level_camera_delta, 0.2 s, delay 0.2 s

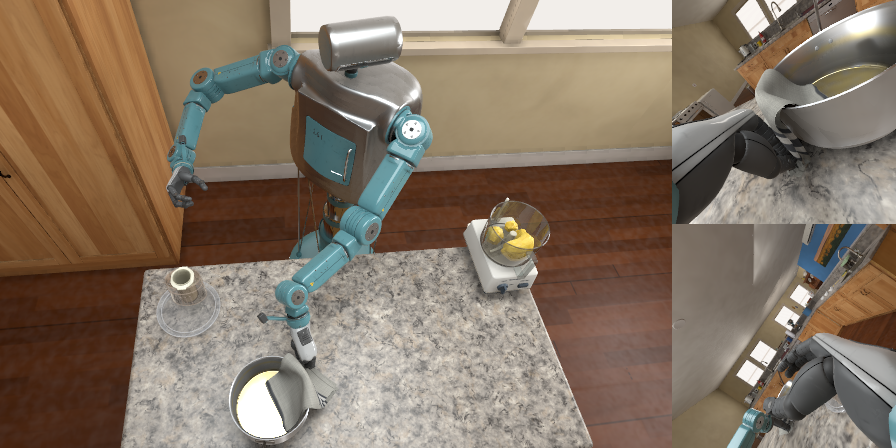R -333 1030 823, 79 -21 -57, -59 0 -81, 44, tips 15 18 124, 21 76 125, 4 77 125. L -14 1270 425, -8 99 -11, -56 5 83, 0, tips 14 -42 124, 21 -46 124, 5 -51 125. Camera 1289, 5 81 58, 100 -7 0

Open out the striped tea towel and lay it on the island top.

R500500500500500500501t499500500i500500500m500499500 L503445499500500500500t507465480i497521488m500513494
